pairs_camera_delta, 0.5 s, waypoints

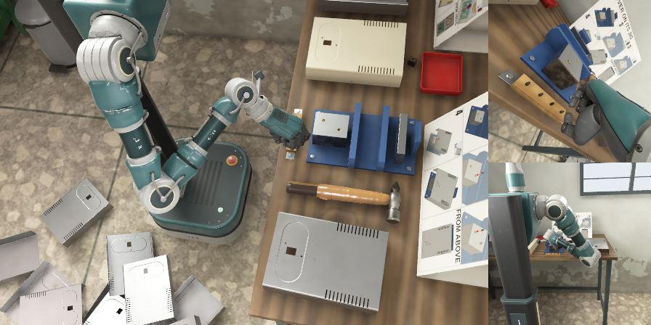R 130 -48 1364, 18 67 72, 95 7 -30, 4, tips 18 33 106, 18 61 108, 6 44 75, -10 41 66, -22 39 60. Base. Camera 1244, -12 -43 -89

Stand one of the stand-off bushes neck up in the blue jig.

position x=+3 y=+4 z=+16 rotation rx=+0.0 ry=+0.1 rz=+0.0 grip=+1 thumb thumb_x=+0 thumb_y=+0 thumb_z=+0 index index_x=+1 index_y=+0 index_z=+0 middle middle_x=+0 middle_y=+1 middle_z=+0 ring ring_x=+0 ring_y=+0 ring_z=+0 little little_x=+0 little_y=+0 little_z=+0 | base forward=+0 left=+0 turn_left=+0.0
